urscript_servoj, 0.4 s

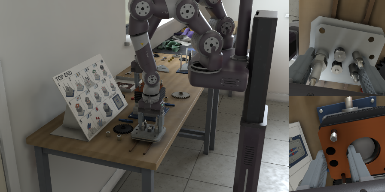R joints -37 27 40 81 0 31 -54, 383 54 139, 0 0 -100, -100 0 0, 38. L joints 28 38 36 122 0 -15 -119, 253 294 51, -2 -1 -100, 100 0 -2, 77. Torso joints 836. Base. Camera -159 1514 694, 32 -88 -36, -94 -34 0
servoj([-0.6417, 0.4796, 0.7033, 1.4195, 0.0046, 0.5388, -0.9350]) # right
rq_move(151) # right
servoj([0.4944, 0.6601, 0.6266, 2.1241, 0.0029, -0.2539, -2.0706]) # left
rq_move(47) # left
set_torso([0.836])
set_base([0.000, 0.000, 0.0000])

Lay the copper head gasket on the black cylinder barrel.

servoj([-0.6419, 0.4434, 0.6973, 1.4423, 0.0018, 0.5546, -0.9317]) # right
rq_move(110) # right
servoj([0.4639, 0.4592, 0.5489, 2.2662, 0.0028, -0.1221, -2.0404]) # left
rq_move(75) # left
set_torso([0.837])
